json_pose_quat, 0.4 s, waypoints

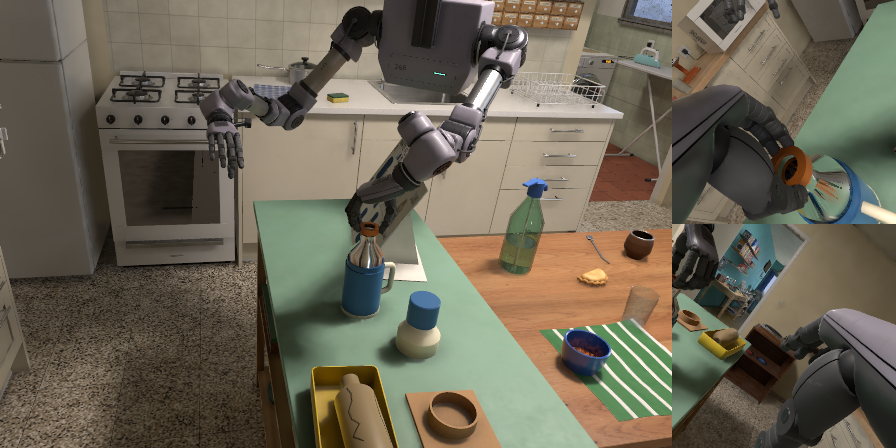R 619 -281 1080, 41 40 -82, 58 58 57, 96, tips 15 -13 123, 26 104 125, 5 106 125, -16 106 122, -40 103 103. L 633 99 1045, 2 -4 -100, -15 99 -4, 38, tips 15 -20 124, 23 -72 125, 5 -73 125, -12 -66 121, -32 -67 109. Base. Camera 1611 451 1582, -81 -36 -46, -44 89 8
{"right": {"position": [0.619, -0.281, 1.080], "rotation": [0.116, 0.366, 0.881, 0.277], "gripper": 0.096, "thumb": [0.015, -0.013, 0.123], "index": [0.026, 0.104, 0.125], "middle": [0.005, 0.106, 0.125], "ring": [-0.016, 0.106, 0.122], "little": [-0.040, 0.103, 0.103]}, "left": {"position": [0.633, 0.099, 1.045], "rotation": [0.008, -0.074, 0.997, -0.019], "gripper": 0.038, "thumb": [0.015, -0.020, 0.124], "index": [0.023, -0.072, 0.125], "middle": [0.005, -0.073, 0.125], "ring": [-0.012, -0.066, 0.121], "little": [-0.032, -0.067, 0.109]}, "base": [0.000, 0.000, 0.000]}

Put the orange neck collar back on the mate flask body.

{"right": {"index": [0.026, 0.106, 0.125], "ring": [-0.016, 0.106, 0.121], "little": [-0.039, 0.102, 0.103]}, "left": {"position": [0.633, 0.099, 1.037], "gripper": 0.023, "thumb": [0.016, -0.033, 0.122], "index": [0.022, -0.065, 0.124], "middle": [0.005, -0.067, 0.124], "ring": [-0.013, -0.066, 0.121]}}
